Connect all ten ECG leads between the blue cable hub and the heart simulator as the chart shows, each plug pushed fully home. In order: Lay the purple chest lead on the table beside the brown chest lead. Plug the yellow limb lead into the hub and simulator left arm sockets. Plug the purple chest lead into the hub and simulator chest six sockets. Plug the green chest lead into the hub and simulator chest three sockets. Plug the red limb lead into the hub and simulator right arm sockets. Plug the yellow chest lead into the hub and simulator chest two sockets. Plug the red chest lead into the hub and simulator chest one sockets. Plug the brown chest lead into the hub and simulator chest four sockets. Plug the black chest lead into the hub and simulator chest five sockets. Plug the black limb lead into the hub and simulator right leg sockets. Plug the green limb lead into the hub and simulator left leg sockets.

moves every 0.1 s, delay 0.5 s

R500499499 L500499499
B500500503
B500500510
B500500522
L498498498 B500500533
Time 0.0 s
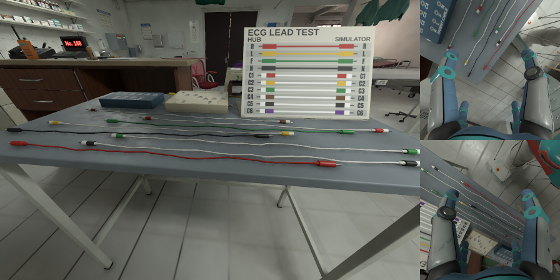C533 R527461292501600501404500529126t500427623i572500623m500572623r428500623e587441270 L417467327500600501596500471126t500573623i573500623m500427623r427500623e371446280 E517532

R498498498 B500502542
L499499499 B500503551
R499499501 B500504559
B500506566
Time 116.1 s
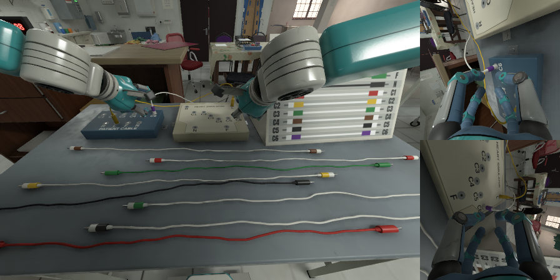C542 R529545339497565576576452544029t500479623i522500623m500521623r479500623e600490291 L453547347512566574558556441029t500522623i521500623m500479624r479500623e389477280 E498541

R553500475483478479500 L517497464484517519500e529469515
R554501476482477478500 L518500463483518520500e535476516
R555503476482476477500 L519503463482519521500
R556504476481475477500 L519504463482519522500
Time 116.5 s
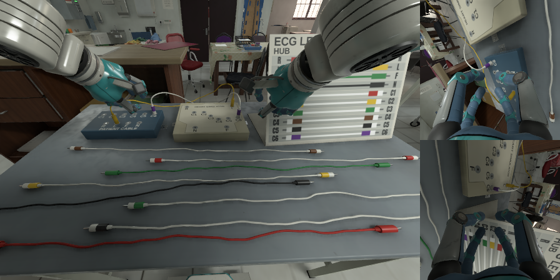C542 R543539328496574567560448561029t500479623i522500623m500521623r479500623e614478287 L454540337510575565541556428029t500522623i521500623m500479624r479500623e388465281 E498541

R556506475480474476500 L519506463482520522500
R555507476481474476500 L519508463482520522500
R552510477482475477500 L518511465482519522500
R550512477482476477500 L517514467482518521500
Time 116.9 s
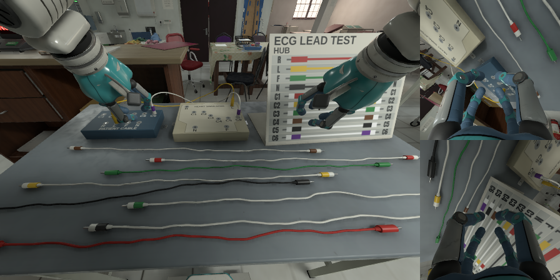C542 R565539317503589546521454587029t500479623i522500623m500521623r479500623e628461277 L460539321500590544505544411029t500522623i521500623m500479624r479500623e400453287 E498541

R546516478482477478500e500502501 L515518471483517520500
R542518480484479480500e498504504 L513520474485516518500
R537520484486481482500 L511521478486515516500
R533522484487483484500 L509521480488514515500
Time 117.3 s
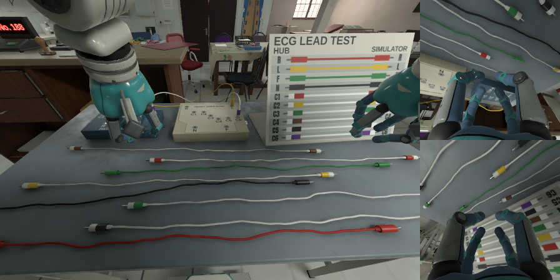C542 R590543306522595524474482595029t500479623i522500623m500521623r479500623e635454268 L467543305478595523467515407029t500522623i521500623m500479624r479500623e419451293 E498541

R528520486490486487500 L508518484491510512500
R523516488493490491500 L507515486493507508500
R513509493497495495500 L503508492497504504500
R504502497
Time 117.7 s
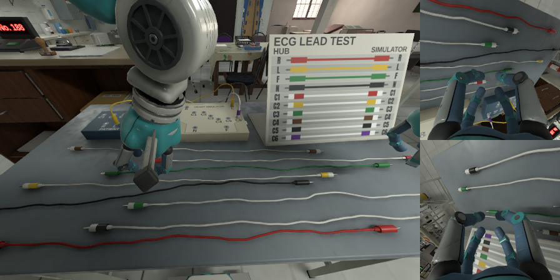C542 R611550296545588512444519580029t500479623i522500623m500521623r479500623e636455267 L473550292454588509445479419029t500522623i521500623m500479624r479500623e441459295 E498541

hold
hold
R515502497e510502487
R530507495e516504478 L498500498
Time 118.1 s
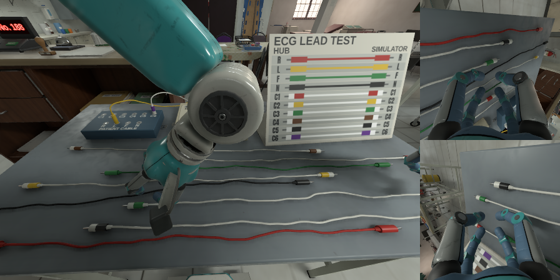C542 R624559290560580509434542562029t500479623i522500623m500521623r479500623e635461269 L476559285439579505439457433029t500522623i521500623m500479624r479500623e454470293 E498541

R531509494 L485507494500501500500
R523509496 L471515492e486503503
R516509499 L471517494500501500500
R512510500 L482513497
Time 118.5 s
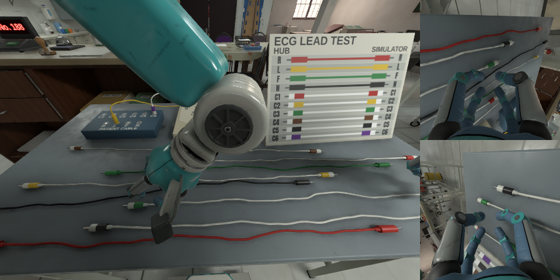C542 R625560290561579510434544561029t500479623i522500623m500521623r479500623e635461269 L476559284438579505439456434029t500522623i521500623m500479624r479500623e455471293 E498541

R508509499 L493508498
R504506499t500504500i496500500m500496500r504500500 L497505499t500496500i497500501m500505500r505500500
R499503499i495500500m500495500r505500500 L500504499t500495500i496500501m500506500
R497503499t500505500i495500500r505500500 L502503499t500495500i495500500m500506500r506500500
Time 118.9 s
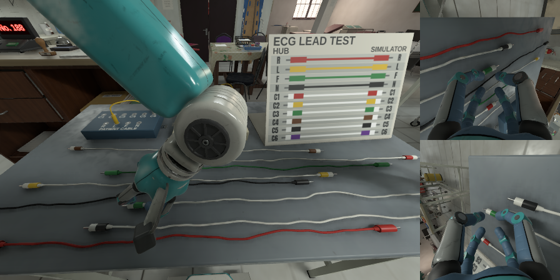C542 R636564288561579510434543561029t500479623i522500623m500521623r479500623e640463262 L470563283438579506438456435029t500522623i521500623m500479624r479500623e452472293 E498541

R498502499t500505500i496500500m500496500r506500500 Lt500495500i495500500m500505500r506500500
Rt500505500i501500501m500501501r506500500 L501501500t500495500i501500501m500499500r506500500
R500501499t500505500r506500500 L501501500t500495500m500499500r506500500
Rt500505500r506500499 Lt500495500i502500500r506500499
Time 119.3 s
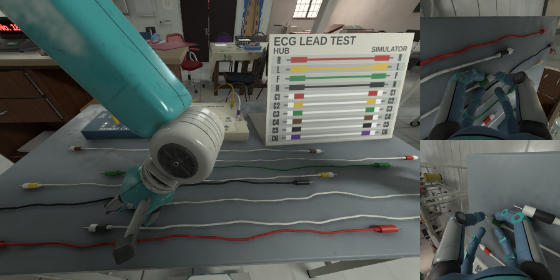C542 R640568288561579510434544561027t500480623i521500623m500520623r479500623e640465262 L465568282438579506438456435028t500521623i521500623m500480624r479500623e450474294 E498541

R500502499t500505500r506500499 Lt500495500r506500499
Rt500505500r506500499 Lt500495500r506500500
Rt500505500r505500500 L501501500t500495500i502500501r505500500
Rt500505500r505500500 L501502500t500499500
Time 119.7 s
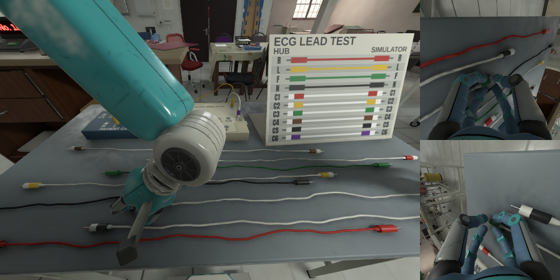C542 R639569288561579510434543562016t500486623i515500623m500515623r485500624e640466263 L465569282438578506438456435015t500514623i515500623m500486623r486500624e450475293 E498541

R500503499t500506496i493500497m500493497r508500495 Lt500488492i485500492m500516491r517500488
Rt500517488i477500486m500477486r524500482 Lt500478483i471500480m500530479r530500473
Rt500526477i465500472m500465472r535500465 Lt500471474i463500468m500537466r537500459
Rt500528475i463500467m500463467r537500460 Lt500472476i464500469m500536468r537500461
